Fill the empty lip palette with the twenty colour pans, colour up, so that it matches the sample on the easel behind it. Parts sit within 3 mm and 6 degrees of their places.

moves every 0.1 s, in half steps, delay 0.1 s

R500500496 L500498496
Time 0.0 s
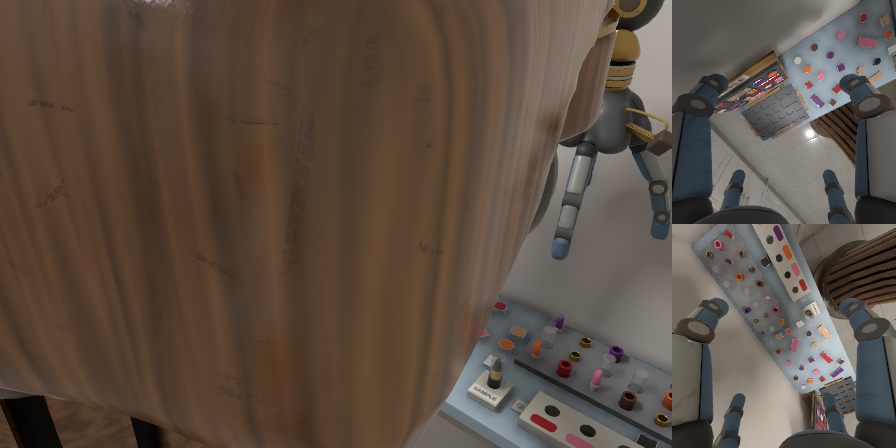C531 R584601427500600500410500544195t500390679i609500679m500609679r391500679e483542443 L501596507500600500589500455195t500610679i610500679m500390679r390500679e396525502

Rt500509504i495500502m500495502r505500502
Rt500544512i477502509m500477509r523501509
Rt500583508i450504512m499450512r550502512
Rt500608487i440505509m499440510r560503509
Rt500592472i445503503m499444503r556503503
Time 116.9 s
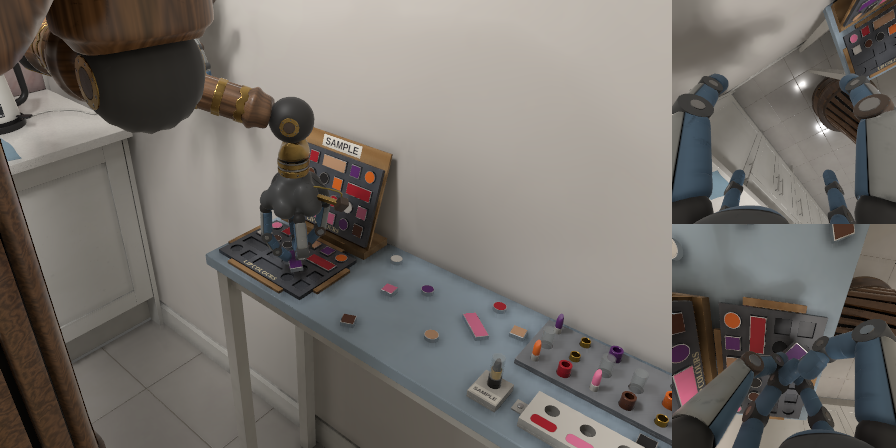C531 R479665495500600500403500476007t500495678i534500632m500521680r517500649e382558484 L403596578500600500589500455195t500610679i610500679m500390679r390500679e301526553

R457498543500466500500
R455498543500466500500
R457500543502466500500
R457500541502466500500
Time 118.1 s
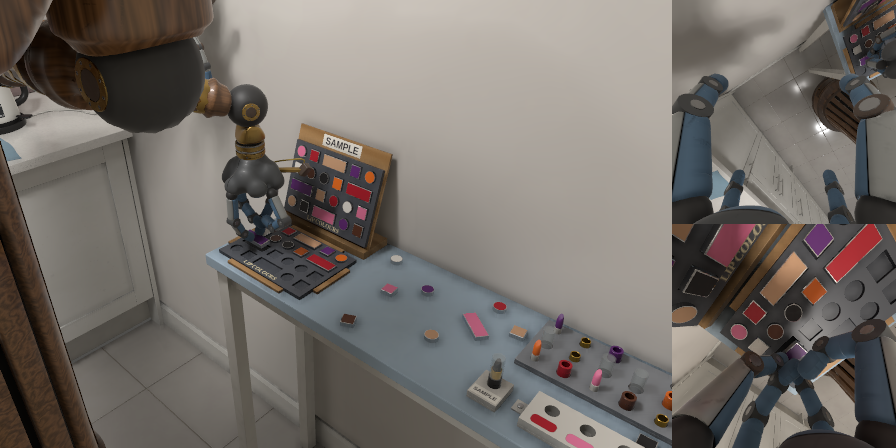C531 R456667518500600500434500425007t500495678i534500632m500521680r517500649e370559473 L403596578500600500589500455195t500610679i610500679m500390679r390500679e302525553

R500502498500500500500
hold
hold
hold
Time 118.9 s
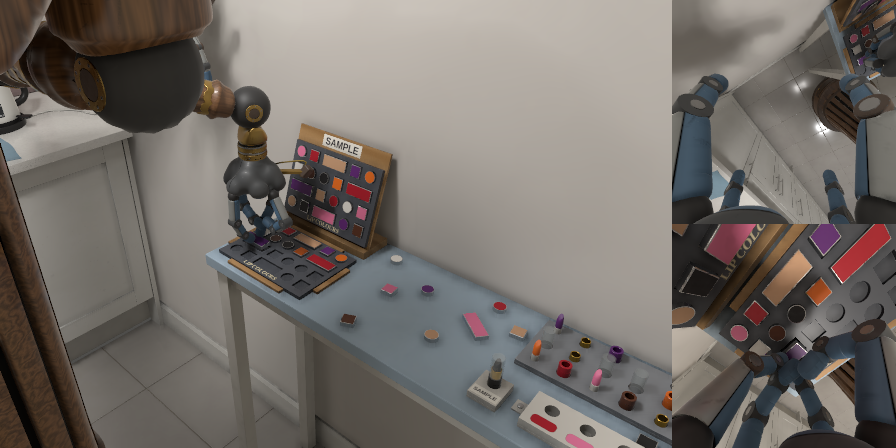C531 R456668519499600498434498425007t500495678i534500632m500521680r517500649e371560474 L402596578500600500589500455195t500610679i610500679m500390679r390500679e301525553

R500510498
R498508498
hold
R500500496
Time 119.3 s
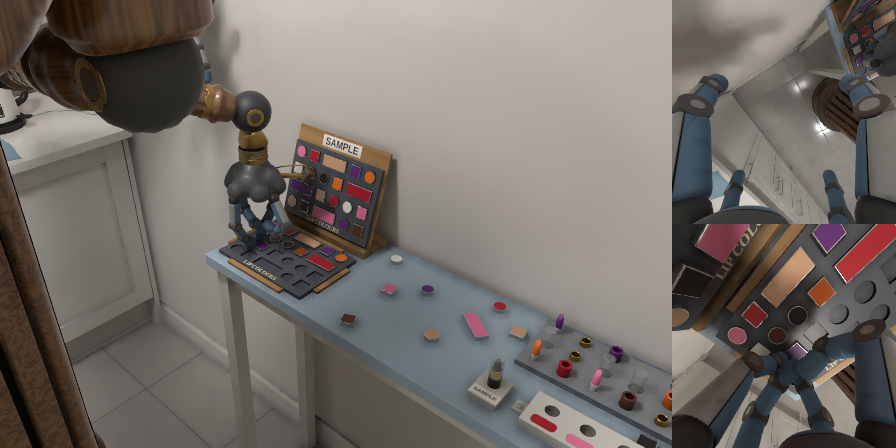C531 R456671519498600498434498425007t500494678i534500632m500521679r517500649e372561475 L402596578500600500589500455195t500610679i610500679m500390679r390500679e301525553

Rt500506497
hold
Rt500496501m500502500
Rm500503500
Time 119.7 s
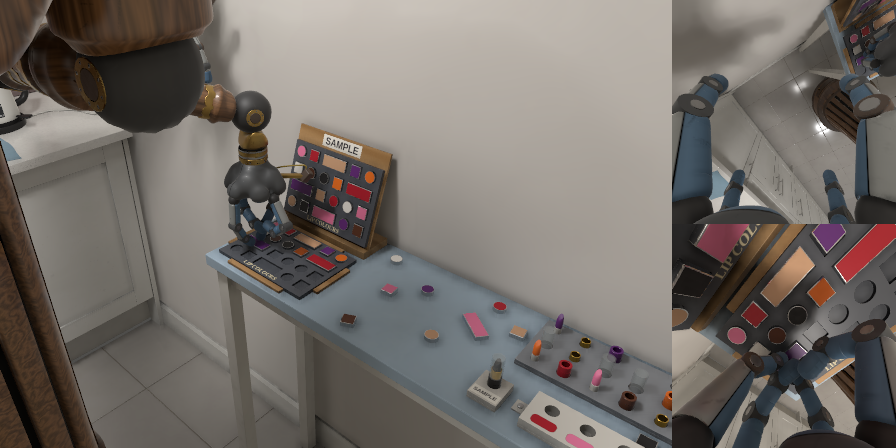C531 R456671519498600498434498425007t500494678i534500632m500521679r517500649e372561475 L403596578500600500589500455195t500610679i610500679m500390679r390500679e301526553

hold
Rt500495501m500502500
Rm500499500
Rt500495501m500499500
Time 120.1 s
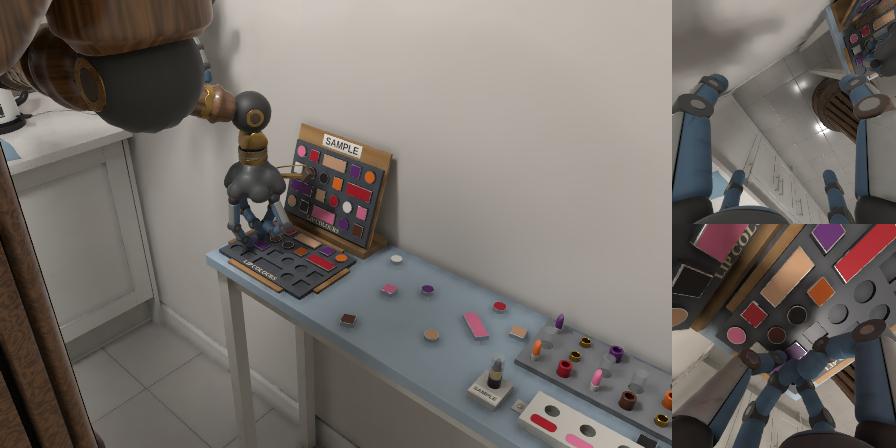C531 R456671519498600498434498425014t500490679i534500632m500523679r517500649e372561475 L402596578500600500589500455195t500610679i610500679m500390679r390500679e301526553

Rt500495500
Rt500495500
Rt500495500
Rt500498500
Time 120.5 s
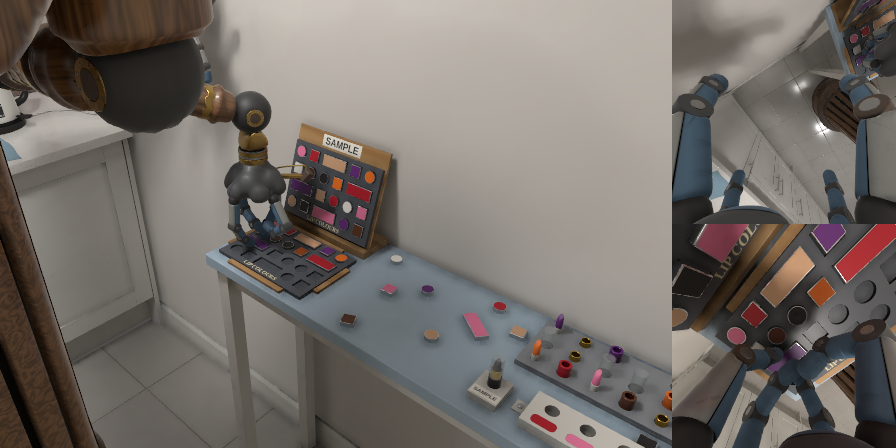C531 R456671519498600498434498425019t500484679i534500632m500523679r517500649e372561475 L403596578500600500589500455195t500610679i610500679m500390679r390500679e301526553

Rt500498500
Rt500497500
hold
R502498498t500497500
R502490496
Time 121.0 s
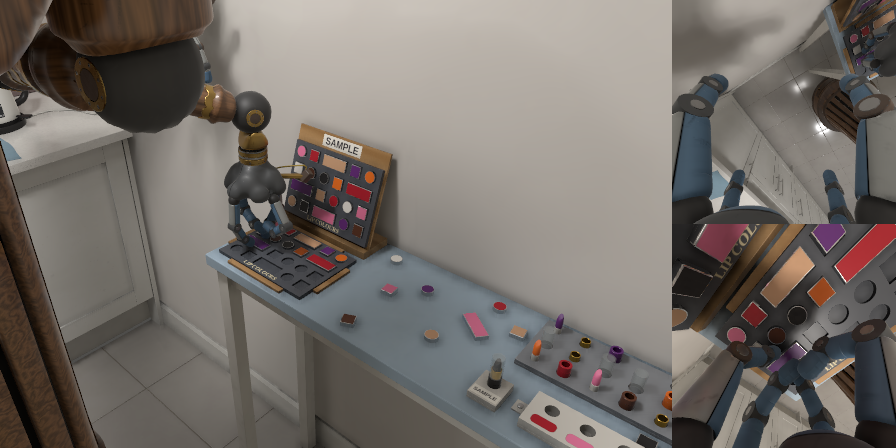C531 R456671519498600498434498425023t500480679i534500632m500522679r517500649e372561475 L403596578500600500589500455195t500610679i610500679m500390679r390500679e301525553

R507482495500504500500
R515476490500510500500e505494507
R524474485500516500500
R533476478500522500500
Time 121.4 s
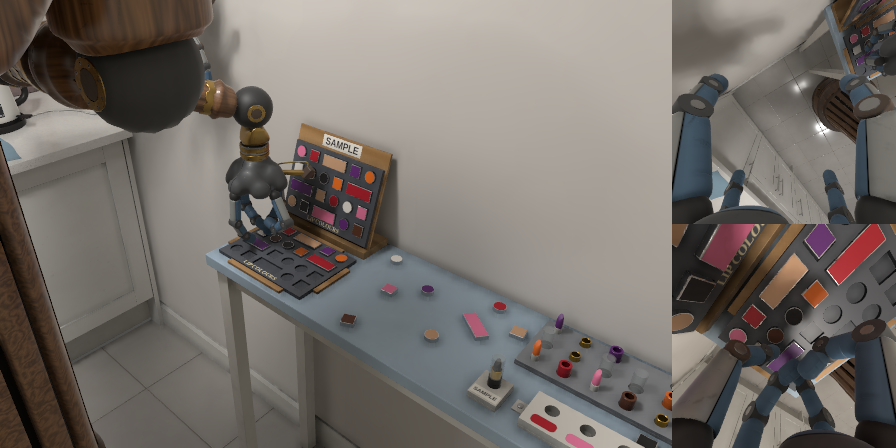C531 R458667518499600498432498427025t500478679i534500632m500522679r517500649e372560475 L402596578500600500589500455195t500610679i610500679m500390679r390500679e301526553

R541478472502526502500
R550482469502532502500
R554486468502536500500
R554490466500538500500
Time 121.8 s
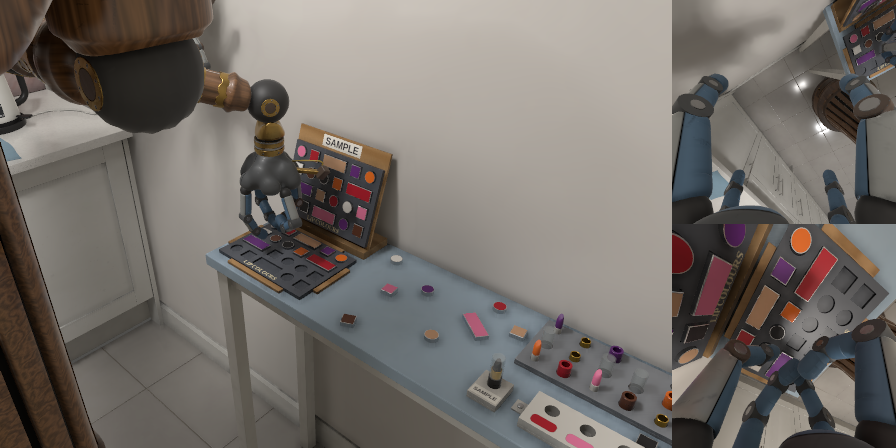C531 R467663513497600500418498443025t500478679i534500632m500522679r517500649e377556480 L403596578500600500589500455195t500610679i610500679m500390679r390500679e301526553

R554494464500538500500
R556498464502536500500
R556498466502536500500
R554498466500538500500
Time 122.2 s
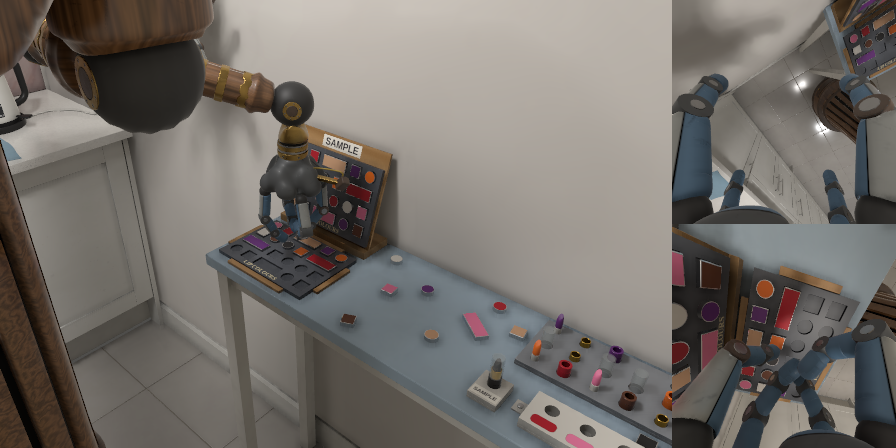C531 R479661506497600501405498469025t500478679i534500632m500522679r517500649e385555487 L402596578500600500589500455195t500610679i610500679m500390679r390500679e301526553

R554498466500538500500e545508527
R554498466502536498500e543506525
R554500466502536498500e549506526
R554500466502538500500
